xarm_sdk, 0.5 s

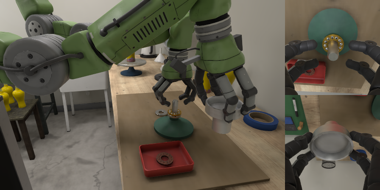R 591 -246 1102, 32 3 -95, -10 99 0, 59, tips 18 -39 146, 18 36 146, -18 37 146, -18 -40 146. L 558 -38 1008, 0 0 -100, 100 10 0, 47, tips 19 32 131, 18 -31 130, -18 -32 131, -18 32 131. Base. Camera 364 -567 1274, 15 91 -39, 99 -16 0
right.set_servo_cartesian([591.4, -246.4, 1102.2, -179.8, 18.6, -174.0])
right.set_gripper_position(400)
right.move_thumb(18.4, -39.5, 146.3)
right.move_index(18.4, 35.9, 146.3)
right.move_middle(-18.4, 36.6, 146.3)
right.move_ring(-18.4, -39.7, 146.2)
left.set_servo_cartesian([558.4, -38.5, 1007.8, 179.8, 0.1, 95.6])
left.set_gripper_position(318)
left.move_thumb(18.9, 31.9, 130.7)
left.move_index(18.4, -31.4, 130.5)
left.move_middle(-18.4, -31.5, 130.6)
left.move_ring(-18.4, 31.8, 131.2)
base.move(0.0, 0.0, 0.0)

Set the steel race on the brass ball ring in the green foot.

right.set_servo_cartesian([591.0, -246.3, 1103.1, -179.7, 18.6, -174.0])
right.set_gripper_position(300)
right.move_thumb(17.5, -22.5, 143.3)
right.move_index(22.4, 12.8, 141.2)
right.move_middle(-14.4, 11.5, 140.3)
right.move_ring(-14.4, -14.9, 141.3)
left.set_servo_cartesian([547.3, 40.7, 985.7, 180.0, 0.0, 95.6])
left.move_thumb(18.9, 31.8, 130.2)
left.move_index(18.4, -30.9, 130.3)
left.move_middle(-18.4, -31.2, 130.5)
left.move_ring(-18.4, 32.0, 131.1)
base.move(0.1, -0.1, 0.0)
